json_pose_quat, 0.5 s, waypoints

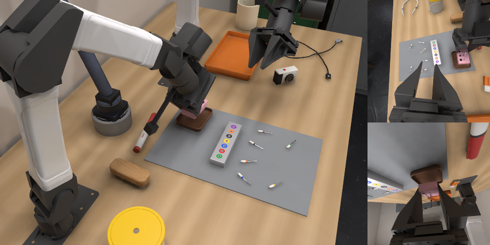R 188 72 53, 7 59 -80, -99 15 3, 39. L 322 148 183, 1 -74 -67, -91 26 -31, 30. Camera 443 -536 625, -30 67 -68, 91 41 0
{"right": {"position": [0.188, 0.072, 0.053], "rotation": [0.229, -0.614, 0.724, 0.214], "gripper": 0.039}, "left": {"position": [0.322, 0.148, 0.183], "rotation": [0.217, 0.501, -0.765, 0.342], "gripper": 0.030}}

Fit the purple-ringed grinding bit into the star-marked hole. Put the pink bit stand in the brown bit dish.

{"right": {"position": [0.190, 0.075, 0.035], "rotation": [0.222, -0.637, 0.708, 0.208], "gripper": 0.029}, "left": {"position": [0.323, 0.148, 0.182], "rotation": [0.218, 0.501, -0.765, 0.341]}}
